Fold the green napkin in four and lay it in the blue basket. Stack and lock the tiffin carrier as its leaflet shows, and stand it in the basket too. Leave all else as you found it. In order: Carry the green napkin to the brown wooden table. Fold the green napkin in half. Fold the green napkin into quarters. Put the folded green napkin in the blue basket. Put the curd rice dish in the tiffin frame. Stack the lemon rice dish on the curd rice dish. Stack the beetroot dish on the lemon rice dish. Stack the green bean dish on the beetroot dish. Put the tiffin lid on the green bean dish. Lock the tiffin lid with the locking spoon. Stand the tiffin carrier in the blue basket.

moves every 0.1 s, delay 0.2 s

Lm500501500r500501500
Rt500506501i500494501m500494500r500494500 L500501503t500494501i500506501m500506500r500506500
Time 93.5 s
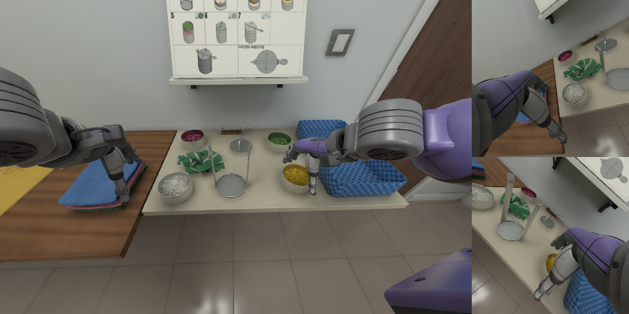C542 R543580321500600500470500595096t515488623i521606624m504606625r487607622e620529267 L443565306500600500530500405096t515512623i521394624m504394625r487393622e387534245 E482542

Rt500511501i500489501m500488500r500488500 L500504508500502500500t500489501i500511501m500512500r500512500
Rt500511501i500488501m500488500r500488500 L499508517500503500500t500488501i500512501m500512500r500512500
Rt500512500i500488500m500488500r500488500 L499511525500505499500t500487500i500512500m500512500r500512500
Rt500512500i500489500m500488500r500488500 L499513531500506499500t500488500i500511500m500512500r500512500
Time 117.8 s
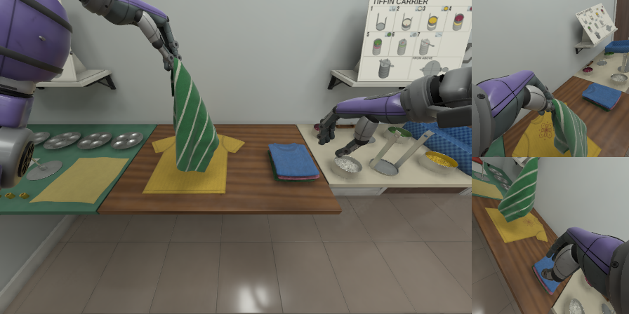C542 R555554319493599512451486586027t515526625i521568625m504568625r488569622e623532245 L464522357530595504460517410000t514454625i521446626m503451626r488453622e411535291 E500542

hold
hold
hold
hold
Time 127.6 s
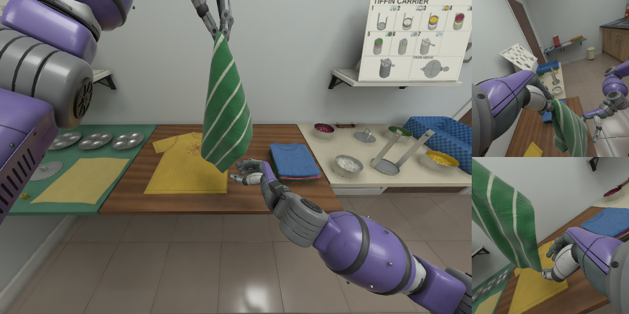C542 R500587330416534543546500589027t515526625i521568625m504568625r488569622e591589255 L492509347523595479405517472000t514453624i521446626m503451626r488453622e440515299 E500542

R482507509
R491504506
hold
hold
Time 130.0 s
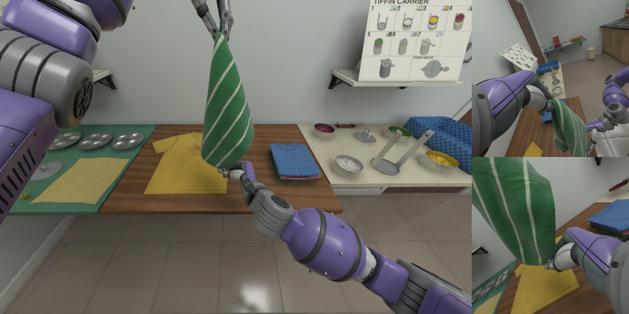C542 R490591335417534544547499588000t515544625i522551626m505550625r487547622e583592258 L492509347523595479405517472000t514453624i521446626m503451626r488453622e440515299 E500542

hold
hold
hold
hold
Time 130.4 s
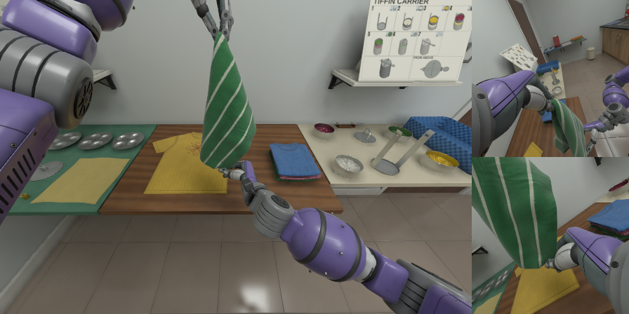C542 R490591335417534544547499588000t515546624i522552626m507551626r487547622e583592258 L492509347523595479405517472000t514453624i521446626m503451626r488453622e440515299 E500542

hold
hold
hold
hold
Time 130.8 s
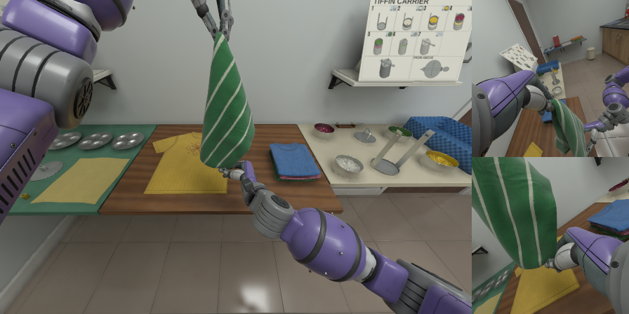C542 R490591335417534544547499588000t515546624i522552626m507551626r487547622e583592258 L492509347523595479405517472000t514453624i521446626m503451626r488453622e440515299 E500542

hold
hold
hold
hold
hold
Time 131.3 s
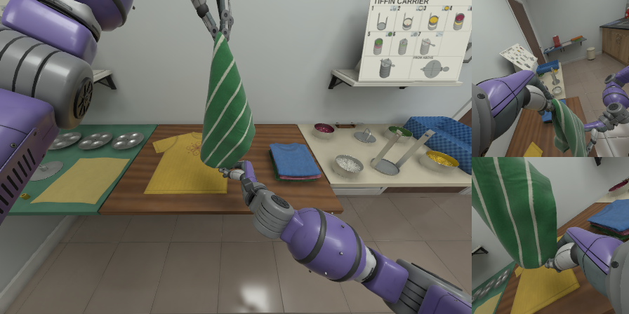C542 R490591335417534544547499588000t515546624i522552626m507551626r487547622e583592258 L492509347523595479405517472000t514453624i521446626m503451626r488453622e440515299 E500542

hold
hold
hold
hold
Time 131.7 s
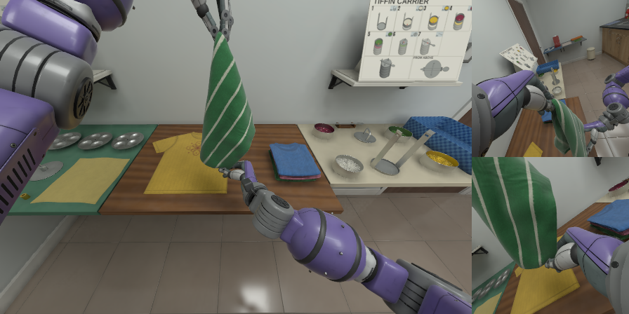C542 R490591335417534544547499588000t515546624i522552626m507551626r487547622e583592258 L492509347523595479405517472000t514453624i521446626m503451626r488453622e440515299 E500542

R502499501499500499500 L498500500500499500500
R504498501499499497500 L497500500500498501500
R508497502498498495500 L494499499499496501500
R511497503497498494500 L492499499499495501500
R515494504497497492500 L488500499499493502500
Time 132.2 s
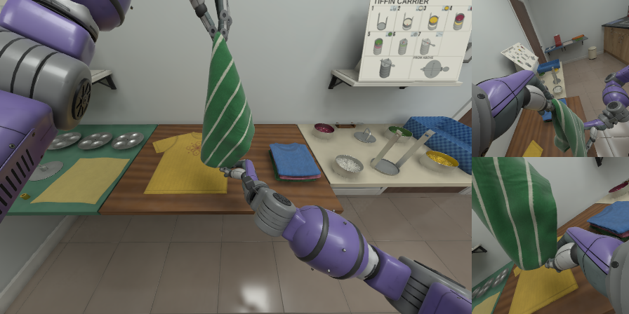C542 R492590336418538542546499589000t515546624i522552626m507551626r487547622e585590260 L491509346523595480406516469000t514453624i521446626m503451626r488453622e439515299 E500542

R519492505496496489500 L485500499499491503500
R522490506495496487500e522468516 L483501498498489503500
R525488507494495485500 L480502498498487504500
R526486507494494484500 L478504498498486505500
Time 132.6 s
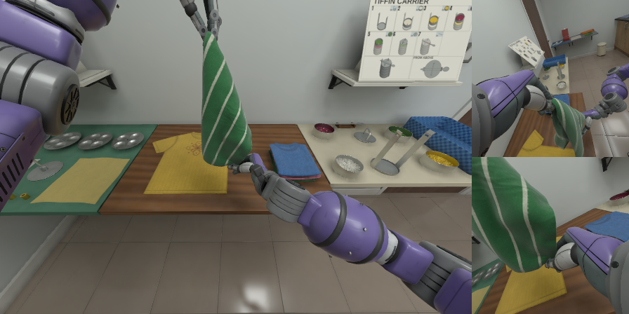C542 R500588338423552536541498591000t515546624i522552626m507551626r487547622e593580265 L485509346522596481411512457000t514453624i521446626m503451626r488453622e433518298 E500542

R526484507494494483500 L478505497498486504500
R526482507494494483500 L479507496498485504500
R526481506493494483500 L480509496497485505500
R524481504493495484500 L481510497497485505500
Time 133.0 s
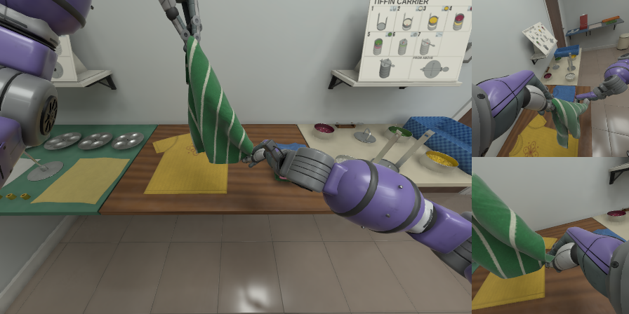C542 R512582340435572524533497595000t515546624i522552626m507552626r487547622e600565271 L476512345520597483421505438000t514453624i521446626m503451626r488453622e424521296 E500542

R523480504494494483500 L482511496498485505500e476503489
R521480503494494483500 L484514495498486504500e474502487
R519478501494494483500 L485515494498486504500
R518477500494494483500t506541474 L487516494498485504500
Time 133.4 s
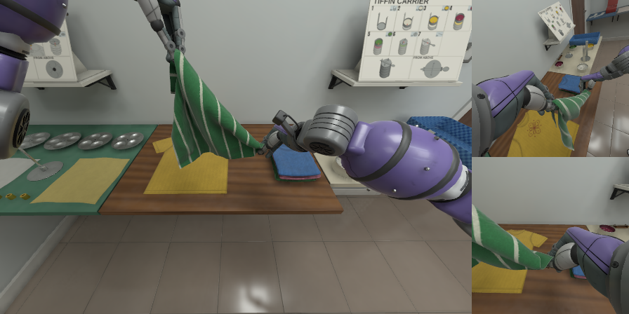C542 R522574341454588512524499597000t515546624i522552626m507551626r487547622e603553275 L468517343517597483437498423000t514453624i521446626m503451626r488453622e414523292 E500542

R517479498493495483500 L489519494497485505500
R516477497493495483500 L490520494497485505500
R514477497494494484500e493474511 L490521493498486504500
R513476496494494483500 L492522492498485504500
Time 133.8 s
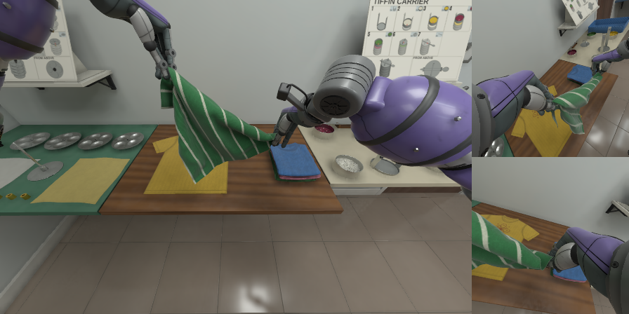C542 R531565340476597500517504599000t515546624i522552626m507551626r487547622e601543280 L463525341514598483456491411000t515452624i522445626m503451626r488453622e408527288 E500542

R511476495494495483500 L494523492498485505500
R509477494494495484500 L496522493498486505500
R509477494494494484500e489472508 L497523493498487504500e490502492
R507479494494495486500e491469505 L497520494498488503500e489497491
